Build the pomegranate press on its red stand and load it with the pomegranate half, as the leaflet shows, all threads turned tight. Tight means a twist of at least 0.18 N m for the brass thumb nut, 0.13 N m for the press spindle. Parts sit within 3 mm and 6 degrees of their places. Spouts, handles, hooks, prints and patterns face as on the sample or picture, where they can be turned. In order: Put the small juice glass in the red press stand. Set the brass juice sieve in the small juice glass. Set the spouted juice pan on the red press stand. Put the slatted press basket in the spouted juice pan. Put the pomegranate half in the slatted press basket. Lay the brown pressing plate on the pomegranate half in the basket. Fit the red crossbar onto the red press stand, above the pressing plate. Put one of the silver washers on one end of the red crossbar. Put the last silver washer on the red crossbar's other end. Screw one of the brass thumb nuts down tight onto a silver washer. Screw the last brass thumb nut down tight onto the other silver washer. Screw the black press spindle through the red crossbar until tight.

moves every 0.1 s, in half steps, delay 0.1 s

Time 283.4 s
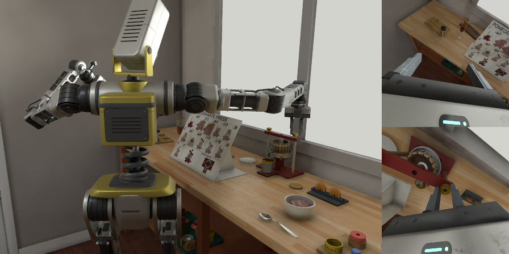C513 R622592593500600500593500464026e577545536 L392550638541564564584500446110e337566563

R500504500501608502500
R500504500501608502500
R500504500501608502500
R500504500501608502500
R500504500501608502500
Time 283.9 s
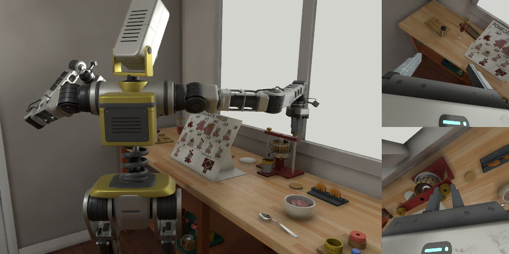C513 R622592593500600500519500402026e577545536 L392550638541564564584500446110e337566563

R500504500501608502500
R500504500501608502500
R500504500501608502500
R500504500501608502500
R500504500501608502500
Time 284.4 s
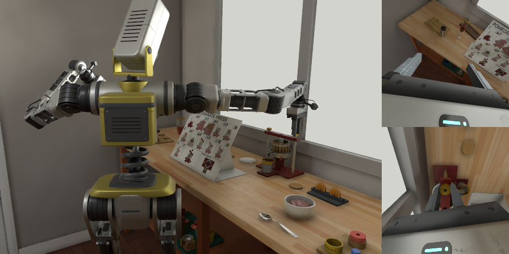C513 R622592593500600500426500432026e577545536 L392550638541564564584500446110e337566563

R500504500500608500500
R500504500500608500500
R500504500501600502500
R500504500500562500500
R500504500500522500500
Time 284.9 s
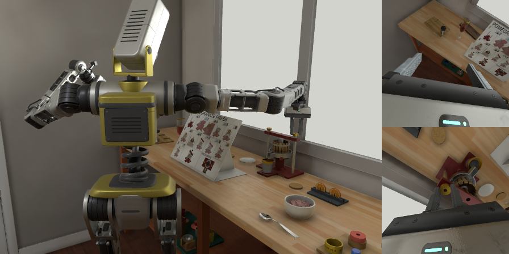C513 R622592593500600500403500524026e577545536 L392550638541564564584500446110e337566563

hold
hold
R500500500
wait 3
R500500500500500500510
hold
hold
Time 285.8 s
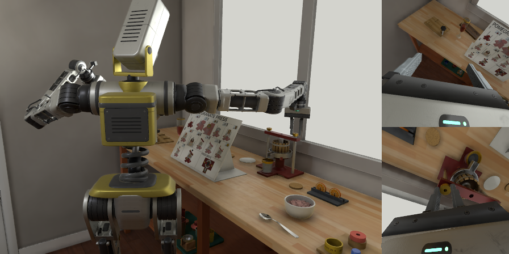C513 R622592593500600500406500534028e577545536 L392550638541564564584500446110e337566563

hold
R500500500500484500500
R500502500500442500500
R500504500500406500500
R500502500500394500500
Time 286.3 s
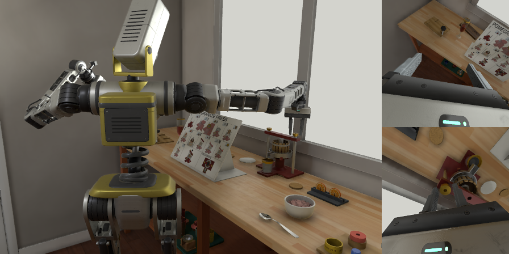C513 R622592593500600500401500514036e577545536 L392550638541564564584500446110e337566563

R500500500500392500500
R500500500500392500500
R500502500500392500500
R500502500500392500500
R500500500502392499500
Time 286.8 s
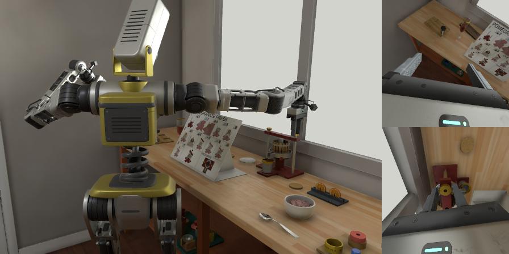C513 R622593592499600500436500423036e577545536 L392550638541564564584500446110e337566563

R500498500502392499500
R500498500499392498500
R500500500499392498500
R498502501500392500500
R500500500500392500500
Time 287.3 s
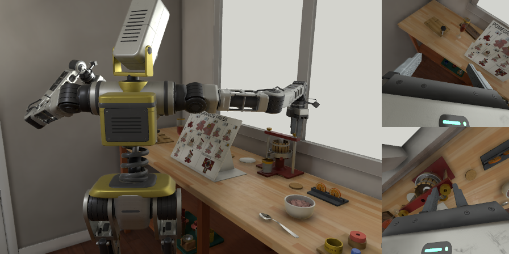C513 R622593593500600500533500405036e577545536 L392550638541564564584500446110e337566563

R500500500500392500500
R500500500500392500500
R500500500500392500500
R500500500500392500500
R500500500502392499500
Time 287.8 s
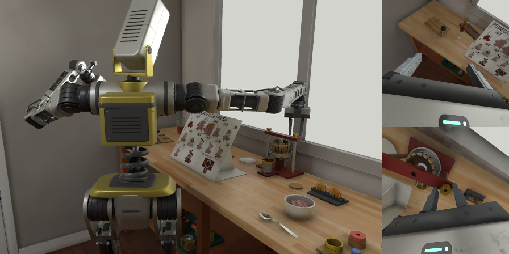C513 R622593593500600500598500479036e577545536 L392550638541564564584500446110e337566563

R502500499503392501500
R502500499500392500500
R499500503500392500500
R498500501500392500500
R500500500500392500500
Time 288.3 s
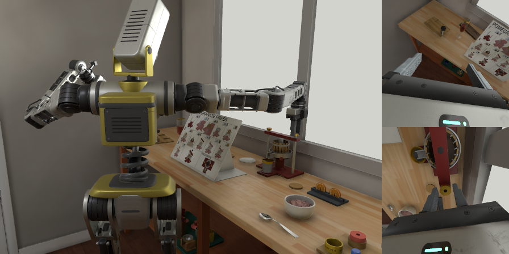C513 R622593593500600500568500573036e577545536 L392550638541564564584500446110e337566563

R502500499500392500500
R500500500500392500500
R500500500500392500500
R500500500502392499500
R500500500502408499500
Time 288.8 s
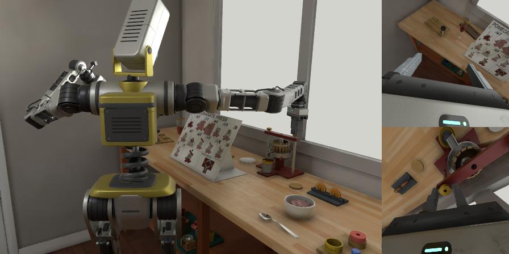C513 R622593593499600500473500596036e577545536 L392550638541564564584500446110e337566563

R500500500499450498500
R500500500
hold
hold
hold
R500500500500500500479
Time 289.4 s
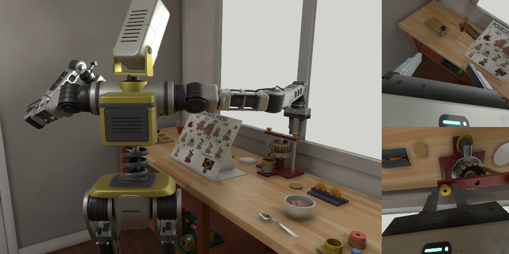C513 R622593593500600500435500576036e577544536 L392550638541564564584500446110e337566563

hold
hold
hold
R500500500501504502500
R500500500501536502500
R500500500500580500500
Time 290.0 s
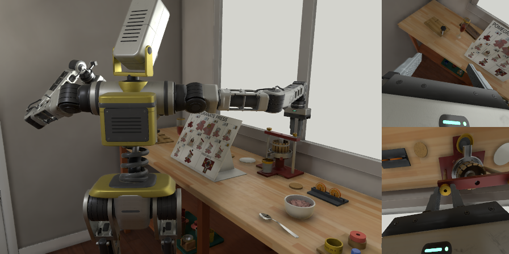C513 R622593593500600500436500577026e577545536 L392550638541564564584500446110e337566563

R500500500500602500500
R500500500501608502500
R500500500500608500500
R500500500500608500500
R500500500501608502500
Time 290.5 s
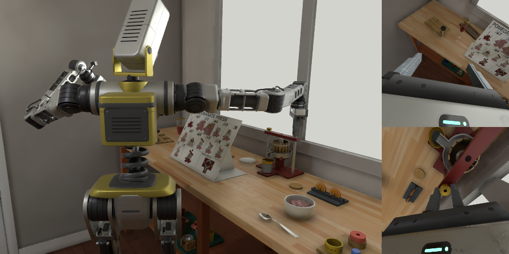C513 R622593593500600500521500598026e577545536 L392550638541564564584500446110e337566563

R500500500500608500500
R500500500500608500500
R500500500501608502500
R500500500500608500500
R500500500500608500500
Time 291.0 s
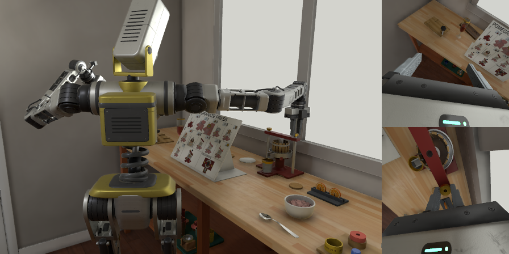C513 R622593593500600500594500533026e577545536 L392550638541564564584500446110e337566563

R500500500501608502500
R500500500500608500500
R500500500500608500500
R500500500501608502500
R500500500500608500500
